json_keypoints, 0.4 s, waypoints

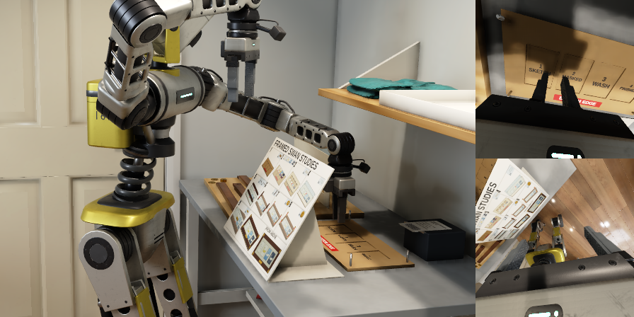R 304 -157 435, 0 0 -100, 0 -100 0, 110. L 465 286 54, 3 1 -100, 52 -85 0, 26. Base. Camera 743 -1606 600, -29 94 -20, 95 30 3
{"right": {"points": [303.8, -157.6, 554.5, 303.7, -92.5, 434.6, 303.7, -222.5, 434.5]}, "left": {"points": [462.1, 284.8, 173.5, 477.4, 266.8, 53.6, 453.6, 305.8, 53.5]}, "base": [0.0, 0.0, 0.000]}

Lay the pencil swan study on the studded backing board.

{"right": {"points": [303.2, -157.3, 554.8, 303.2, -92.2, 434.8, 303.2, -222.2, 434.8]}, "left": {"points": [394.3, 323.7, 230.1, 435.8, 317.1, 114.5, 408.2, 363.2, 114.5]}}
